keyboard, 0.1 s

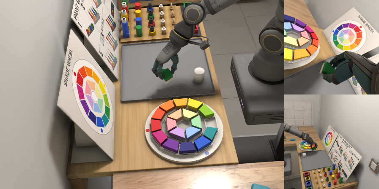R 18 783 797, 0 100 0, -90 0 -43, 25, tips 13 21 104, 18 59 105, 3 59 105. Base. Camera 865, -6 74 67, 100 8 0

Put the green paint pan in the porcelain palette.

> d7 r2 s9 q8 x14 thumb -1 -3 1 index 0 2 1 middle 0 1 1
